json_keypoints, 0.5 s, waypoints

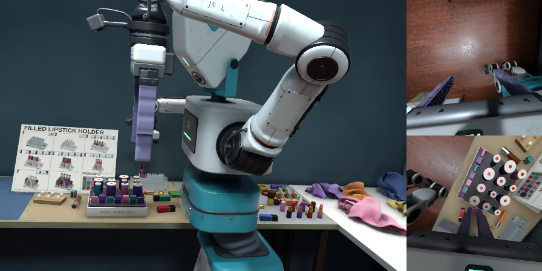R 222 -465 948, 1 0 -100, 34 -94 0, 17. L 306 398 1242, 0 0 -100, 0 -100 0, 128. Base. Camera 354 1068 1390, -22 -96 -18, -97 21 9
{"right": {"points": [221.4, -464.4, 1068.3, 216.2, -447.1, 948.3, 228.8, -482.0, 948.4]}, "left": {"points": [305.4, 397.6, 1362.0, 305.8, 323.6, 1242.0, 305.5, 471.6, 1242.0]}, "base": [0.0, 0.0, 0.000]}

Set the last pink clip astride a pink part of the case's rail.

{"right": {"points": [352.5, -422.9, 1064.9, 352.6, -412.2, 945.0, 354.8, -432.5, 944.9]}, "left": {"points": [305.6, 397.7, 1361.5, 305.9, 323.6, 1241.5, 305.7, 471.6, 1241.4]}, "base": [-0.1, 0.0, 0.000]}
